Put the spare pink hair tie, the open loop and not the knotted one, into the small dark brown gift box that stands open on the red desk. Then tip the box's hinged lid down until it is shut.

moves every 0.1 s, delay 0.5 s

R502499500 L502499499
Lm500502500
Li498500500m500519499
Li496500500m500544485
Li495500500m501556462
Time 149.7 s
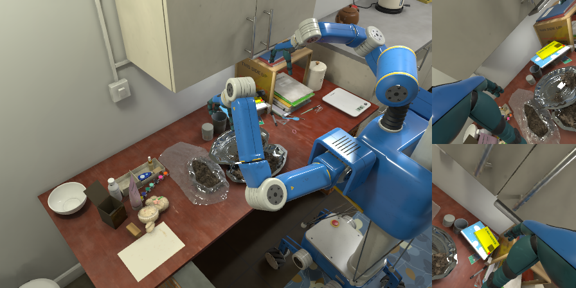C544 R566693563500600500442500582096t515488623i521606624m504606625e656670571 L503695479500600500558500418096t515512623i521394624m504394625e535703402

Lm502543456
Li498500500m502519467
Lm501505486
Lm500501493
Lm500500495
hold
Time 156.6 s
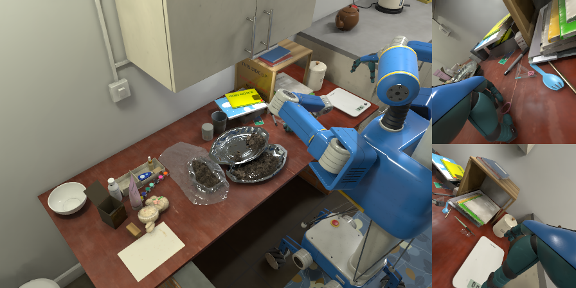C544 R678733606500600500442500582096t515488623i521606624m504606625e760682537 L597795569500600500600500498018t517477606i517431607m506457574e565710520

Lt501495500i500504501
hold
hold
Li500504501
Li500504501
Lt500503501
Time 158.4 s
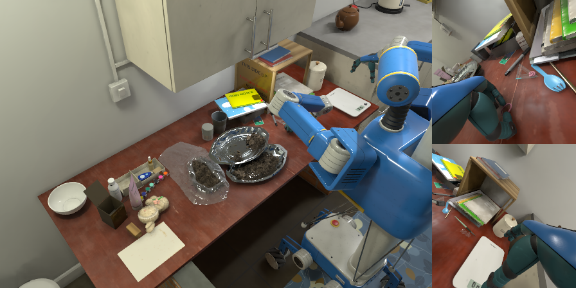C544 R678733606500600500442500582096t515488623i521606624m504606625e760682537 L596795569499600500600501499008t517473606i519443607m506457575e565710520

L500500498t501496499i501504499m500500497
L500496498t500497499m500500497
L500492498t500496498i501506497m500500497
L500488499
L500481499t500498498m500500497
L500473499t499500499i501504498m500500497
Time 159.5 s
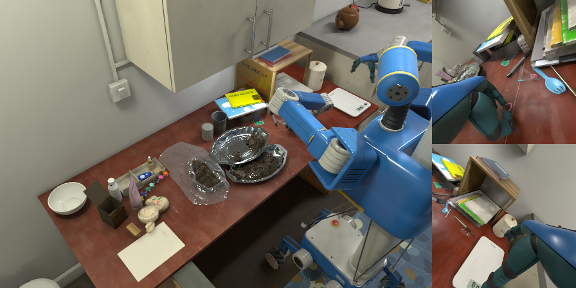C544 R678733607500600500442500582096t515488623i521606624m504606625e760682537 L597789569500600500600500498006t518471607i518443608m506456568e564706519

L468463482t500498499i501504498m500499500e478465474
L461467478499499500500i501505498m500499499e472474469
L458469476t500497498i501505497m500499498
L457471476500499500500t500496498i501506497m500500498
L456475475500499500500i501507496m500500498
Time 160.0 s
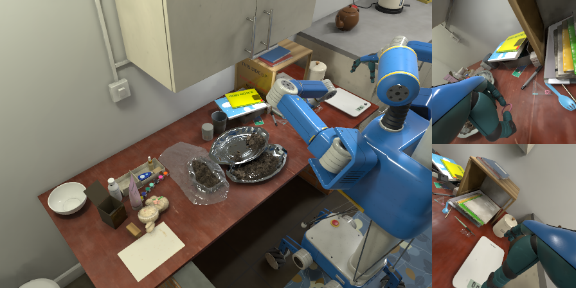C544 R678733607500600500442500582096t515488623i521606624m504606625e760682537 L593767567500600500600500498007t517472607i519443608m506456566e559689513

L455479475t499496498i501507496
L453484474e475492457
L452489473500499500500
L451493473
L450497472
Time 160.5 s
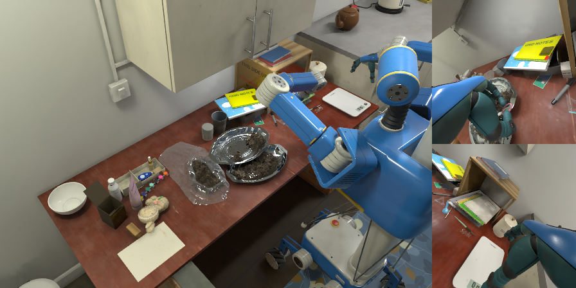C544 R678733607500600500442500582096t515488623i521606624m504606625e760682537 L573752556500600500600500499007t518471607i519443608m506455564e543679494

L450499472499499501500
L450500472499498501500e488504459
L450499472e490504457
L450499472t499499498i501505497
L450499472500499500500t499500498i500504498
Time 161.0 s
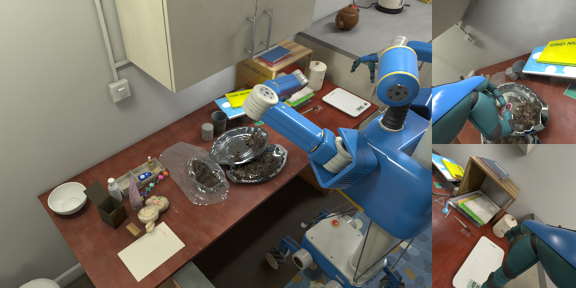C544 R678733607500600500442500582096t515488623i521606624m504606625e760682537 L547745542500600500600500501007t518471608i519443609m506455563e531677470

L450500472m500500502
L449499472
L450499472i501504498m500500503
L450499472501499501500
L450499472
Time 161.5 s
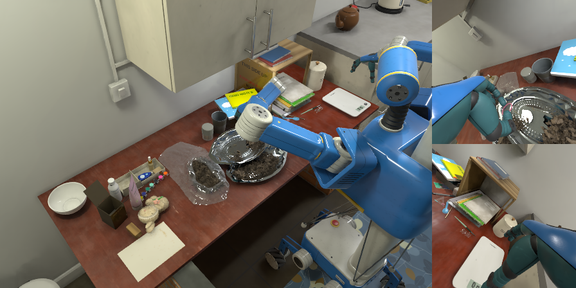C544 R678733607500600500442500582096t515488623i521606624m504606625e760682537 L524746529500600499600500502007t518471607i519443608m506455563e527680448

L450499473500499500500
L451499473500499500500
L455499475
L461499478
L470499483
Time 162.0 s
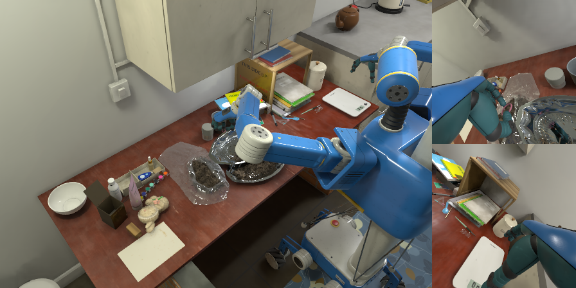C544 R678733606500600500442500582096t515488623i521606624m504606625e760682537 L499746515500600500600500504007t517472607i519443608m506456566e527685431

L482499489
L493499495
hold
hold
hold
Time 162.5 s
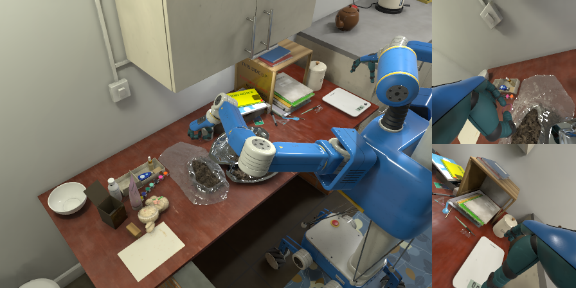C544 R678733606500600500442500582096t515488623i521606624m504606625e760682537 L476745503500600500600500505007t517472607i519443608m506455567e528687424

hold
hold
L502499500
hold
hold
hold
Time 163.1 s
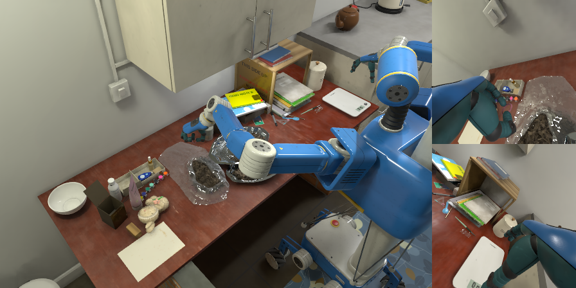C544 R678733606500600500442500582096t515488623i521606624m504606625e760682537 L473745501500600500600500505007t517472607i519443608m506455567e528687423

hold
B501506501
B503517504
B504529507
B506540510
B507550512
B509557513
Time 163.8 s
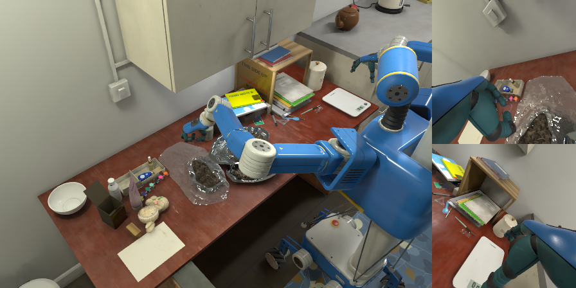C544 R677733606500600500442500581096t515488623i521606624m504606625e759682536 L473745501499600500600501505007t517472607i519443608m506455567e528687423

B509563515
B510567516
B509568517
B509567517
B509562515
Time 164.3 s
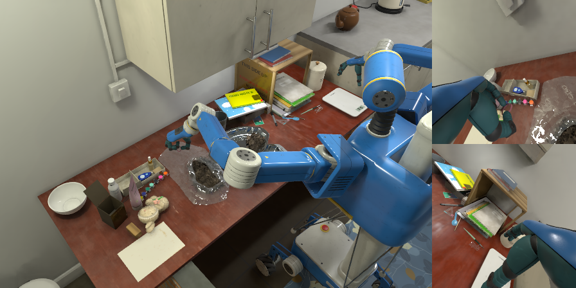C544 R653733597500600500439500579096t515488623i521606624m504606625e737682530 L452745484500600500600500508007t517472607i519443608m506455567e510688408

B509556513
R503501501500500501500 B507549512
B506539510
R505501502 B504528507
B502516504
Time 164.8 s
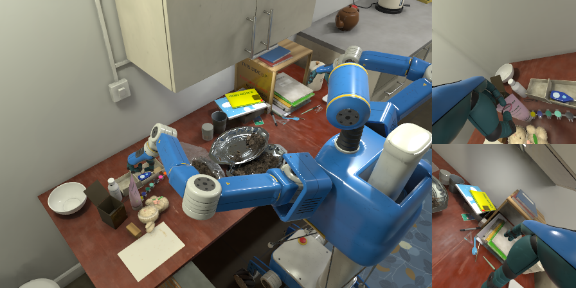C544 R613732579501600500435500576096t515488623i521606624m504606625e702682518 L419746455500600500599500514007t517472607i519443608m506455567e482687383

hold
hold
hold
R502500500
hold
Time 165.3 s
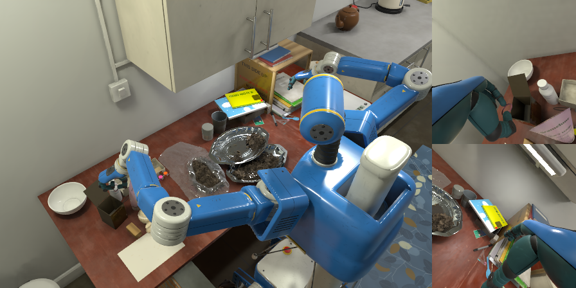C544 R593732569500600500432500574096t515488623i521606624m504606625e684682511 L403746439500600500599500517007t517472607i519443608m506455567e468687369

hold
hold
hold
hold
L496508500
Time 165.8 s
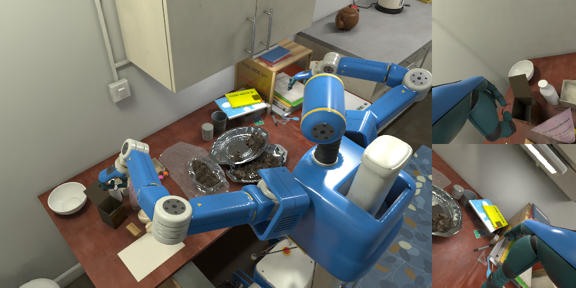C544 R594733570500600500432500574096t515488623i521606624m504606625e684682511 L404745440500600500599500517007t517472607i519443608m506455567e468687369

L489518499
L482528499
L480531499
L482531499
L486527499i500505497
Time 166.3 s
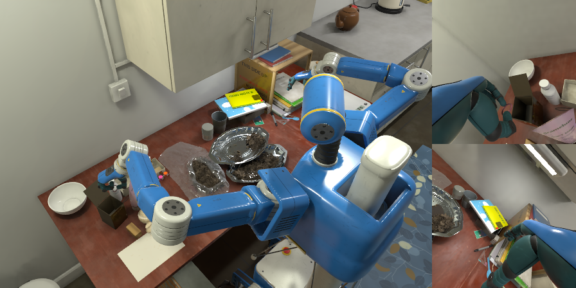C544 R594733570500600500432500574096t515488623i521606624m504606625e684682511 L403746439500600500599500517007t517472607i519443608m506455567e468688369

L491522499t499500499i500504497
L496519499
L499517500
L501515500
L501509500
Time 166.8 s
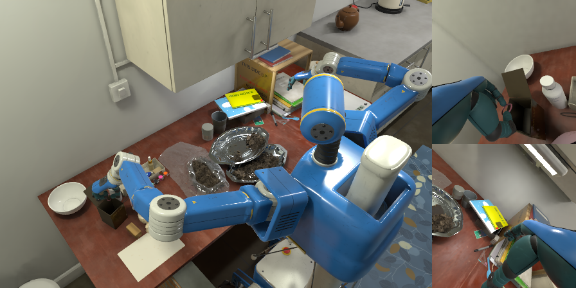C544 R593733570500600500432500574096t515488623i521606624m504606625e684682511 L394761439500600500598500517007t517472607i519443608m506455567e464692375

hold
hold
L502498500
hold
Lt500499500i501502499
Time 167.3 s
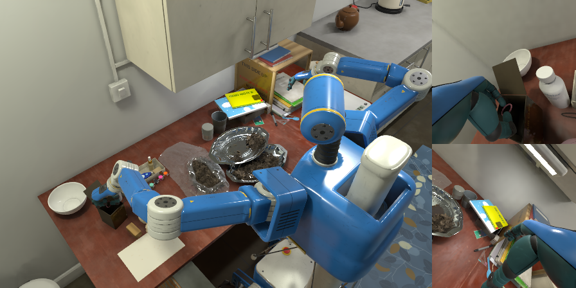C544 R593733570500600500432500574096t515488623i521606624m504606625e684682511 L392770439500600500599500517008t517473606i519444607m506455567e463695377

L501497500t500499500i500501500
L501496500t500502500i500498500
L501496500t499505500i499495500
L501491499t499510500i498484499m500500502
L501482499t499511502i498482500m500502504
L501474500500501500500t499505500i498486500m500501505e503491499
L501471501500503500500t500501499m500500505
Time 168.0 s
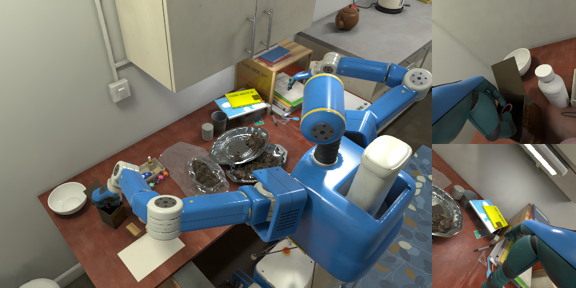C544 R593733570500600500432500574096t515488623i521606624m504606625e684682511 L392770439500600500598500517008t517473607i519444608m506455567e463695376

L501474502500507500500
L500480504500511500500m500500502
L499486506500515500500m500500501
L498489506500517500500m500500501
L499490506500518500500
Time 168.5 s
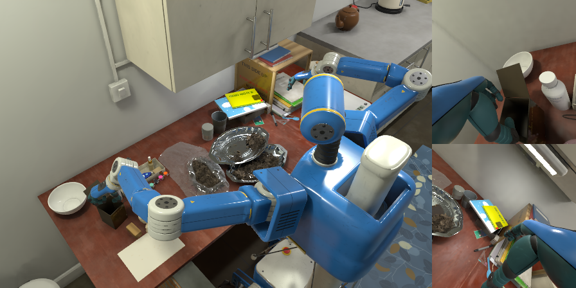C544 R593733570500600500432500574096t515488623i521606624m504606625e684682511 L392763439500600500599500516028t516484607i516425607m506457571e464692375

L499490507500518500500
L499490508500518500500
L497492508500517500500
L493494509500514500500
L487497512501509500500
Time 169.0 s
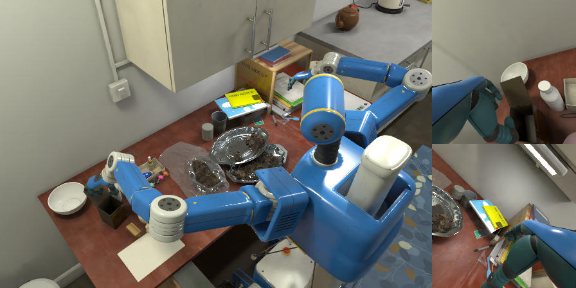C544 R593733570500600500432500574096t515488623i521606624m504606625e684682511 L391755441500600500600500494027t516482606i516424607m506456574e466691372

L483499514
L483501513500501501500
L487501510e493502520
hold
hold
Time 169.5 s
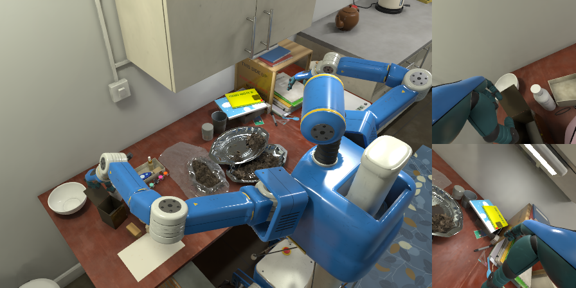C544 R594733570500600500432500574096t515488623i521606624m504606625e684682511 L389751446500600500594500466027t516482606i516424607m506456574e465691374

L502498499500500500500
L501499499
hold
hold
L501498498500503500500
